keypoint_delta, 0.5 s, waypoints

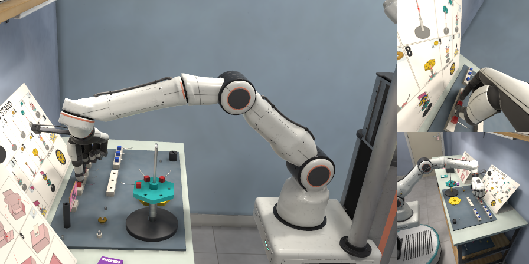R -305 672 1156, -1 100 3, -8 -3 100, 7, tips 21 46 177, 22 88 178, 9 62 105, -14 57 94, -30 55 84. Base. Camera 721, 4 40 92, 100 -9 0

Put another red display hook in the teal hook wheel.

R500501499500500509501500494t500508500i500490500m500500500r500500500l500500500 B500500500
